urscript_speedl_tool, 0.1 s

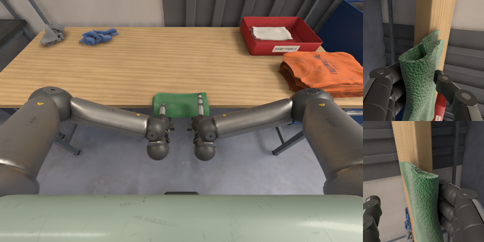R 79 557 412, 0 32 95, 0 95 -32, 65, tips 0 -76 145, 23 9 146, 0 7 146, -23 10 147. L -80 557 414, 0 32 95, 0 -95 32, 11, tips 0 22 151, 23 -9 147, 0 -7 146, -23 -9 147. Base. Head 0 57. Camera 1364, 0 84 54, 100 0 0

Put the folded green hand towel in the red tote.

speedl(in_tool([0.000, 0.000, 0.000, 0.00, 0.00, 0.00]), a=5) # right
rq_move(152) # right
set_thumb([0.000, 0.048, 0.013]) # right
set_index([0.000, 0.000, 0.000]) # right
set_middle([0.000, 0.000, 0.000]) # right
set_ring([0.000, 0.000, 0.000]) # right
speedl(in_tool([0.000, 0.000, 0.000, 0.00, 0.00, 0.00]), a=5) # left
rq_move(255) # left
set_thumb([0.000, -0.010, -0.006]) # left
set_index([0.000, 0.000, 0.000]) # left
set_middle([0.000, 0.000, 0.000]) # left
set_ring([0.000, 0.000, 0.000]) # left
set_base([0.000, 0.000, 0.00])
set_head([0.00, 0.00])
